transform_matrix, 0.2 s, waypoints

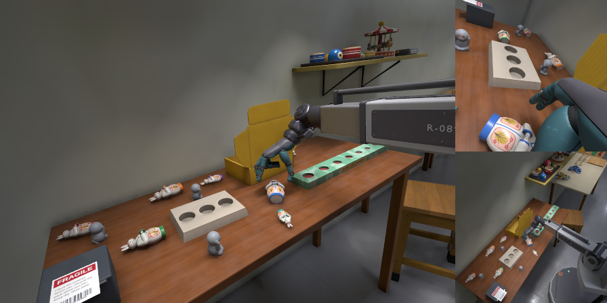R 620 -207 65, -8 23 -97, 86 51 5, 87, tips 15 -3 122, 24 98 121, 6 99 123, -9 31 79, -18 33 71. Base. Camera 292 420 415, 60 -73 -33, -79 -60 -10
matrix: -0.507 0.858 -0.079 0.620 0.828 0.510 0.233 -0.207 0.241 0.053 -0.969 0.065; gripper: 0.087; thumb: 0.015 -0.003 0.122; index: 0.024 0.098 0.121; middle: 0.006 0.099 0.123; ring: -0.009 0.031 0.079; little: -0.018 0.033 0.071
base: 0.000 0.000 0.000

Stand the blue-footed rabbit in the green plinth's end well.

matrix: -0.508 0.858 -0.079 0.614 0.827 0.511 0.233 -0.197 0.240 0.053 -0.969 0.042; gripper: 0.069; thumb: 0.015 0.008 0.122; index: 0.024 0.089 0.123; middle: 0.006 0.088 0.123; ring: -0.009 0.031 0.078
